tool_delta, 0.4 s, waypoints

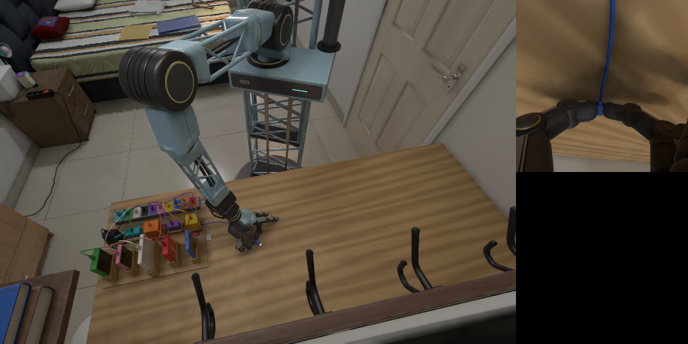R -53 999 370, 39 90 -18, 59 -9 80, 5, tips 0 -17 158, 30 119 162, 0 11 160, -30 119 162. Camera 1016, -3 81 58, 100 4 0

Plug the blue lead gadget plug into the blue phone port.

R499500495500500501495t500507496i500493505m500490495r500490507
